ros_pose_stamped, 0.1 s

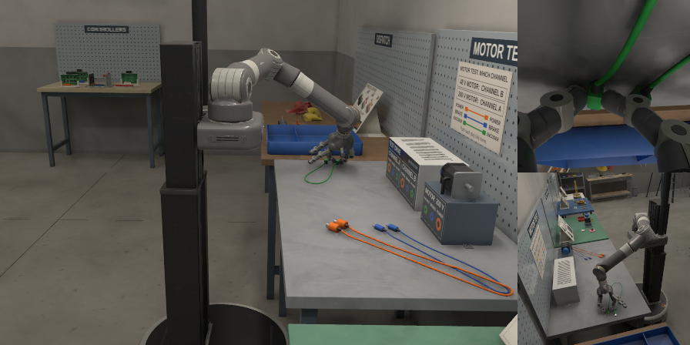R 486 562 26, -6 57 -82, -100 1 8, 12, tips 0 -28 176, 30 115 165, 0 7 175, -30 112 167. Base. Camera 207 -1587 625, -3 95 -30, 100 4 1
pose: {position: {x: 0.4864, y: 0.5620, z: 0.0261}, orientation: {x: -0.662, y: 0.687, z: 0.237, w: 0.185}}
gripper: {position: 0.0118}
thumb: {thumb_x: 0.0000, thumb_y: -0.0278, thumb_z: 0.1756}
index: {index_x: 0.0303, index_y: 0.1151, index_z: 0.1648}
middle: {middle_x: 0.0000, middle_y: 0.0073, middle_z: 0.1752}
ring: {ring_x: -0.0303, ring_y: 0.1120, ring_z: 0.1675}
base: {forward: 0.0000, left: 0.0000, turn_left: 0.000}

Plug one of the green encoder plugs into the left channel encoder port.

pose: {position: {x: 0.4865, y: 0.5621, z: 0.0254}, orientation: {x: -0.662, y: 0.687, z: 0.237, w: 0.184}}
gripper: {position: 0.0000}
thumb: {thumb_x: 0.0000, thumb_y: -0.0365, thumb_z: 0.1736}
index: {index_x: 0.0303, index_y: 0.1253, index_z: 0.1561}
middle: {middle_x: 0.0000, middle_y: -0.0015, middle_z: 0.1708}
ring: {ring_x: -0.0303, ring_y: 0.1178, ring_z: 0.1636}
